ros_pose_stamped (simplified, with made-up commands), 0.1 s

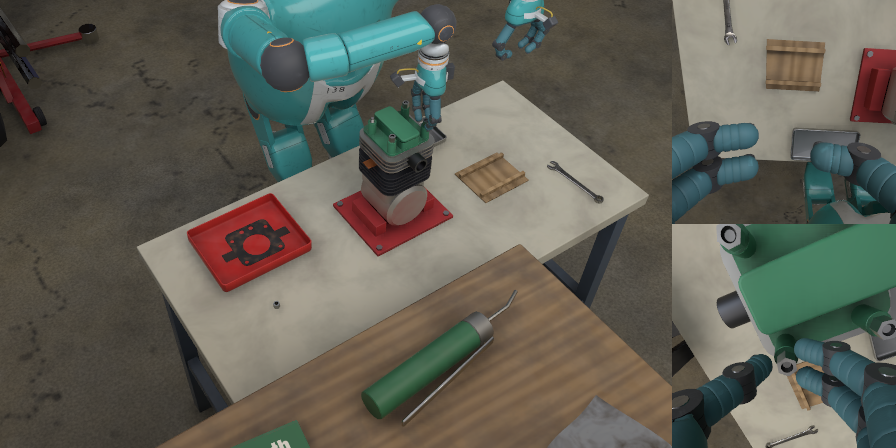R 439 -10 300, 0 0 -100, -94 34 0, 16, tips 0 -17 146, 12 15 146, -12 16 147. L 423 248 351, 1 0 -100, -1 -100 0, 32, tips 0 25 129, 12 -24 130, -12 -24 130. Base. Camera 1367 -857 1374, -55 37 -75, 56 83 -1
right_pose: {position: {x: 0.4386, y: -0.0096, z: 0.3003}, orientation: {x: 0.576, y: -0.817, z: -0.001, w: 0.002}}
right_gripper: {position: 0.0157}
right_thumb: {thumb_x: 0.0000, thumb_y: -0.0170, thumb_z: 0.1458}
right_index: {index_x: 0.0115, index_y: 0.0154, index_z: 0.1462}
right_middle: {middle_x: -0.0115, middle_y: 0.0161, middle_z: 0.1470}
left_pose: {position: {x: 0.4227, y: 0.2480, z: 0.3507}, orientation: {x: 1.000, y: -0.006, z: 0.004, w: 0.001}}
left_gripper: {position: 0.0320}
left_thumb: {thumb_x: 0.0000, thumb_y: 0.0254, thumb_z: 0.1293}
left_index: {index_x: 0.0115, index_y: -0.0237, index_z: 0.1302}
left_middle: {middle_x: -0.0115, middle_y: -0.0238, middle_z: 0.1305}
base: {forward: 0.0000, left: 0.0000, turn_left: 0.000}

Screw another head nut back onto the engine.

right_pose: {position: {x: 0.4389, y: -0.0085, z: 0.3001}, orientation: {x: 0.765, y: -0.644, z: -0.001, w: 0.002}}
right_gripper: {position: 0.0144}
right_thumb: {thumb_x: 0.0000, thumb_y: -0.0145, thumb_z: 0.1459}
right_index: {index_x: 0.0115, index_y: 0.0141, index_z: 0.1467}
right_middle: {middle_x: -0.0115, middle_y: 0.0135, middle_z: 0.1471}
left_pose: {position: {x: 0.4227, y: 0.2481, z: 0.3508}, orientation: {x: 1.000, y: -0.006, z: 0.004, w: 0.001}}
left_gripper: {position: 0.0318}
left_thumb: {thumb_x: 0.0000, thumb_y: 0.0255, thumb_z: 0.1295}
left_index: {index_x: 0.0115, index_y: -0.0242, index_z: 0.1299}
left_middle: {middle_x: -0.0115, middle_y: -0.0239, middle_z: 0.1304}
base: {forward: 0.0000, left: 0.0001, turn_left: 0.000}
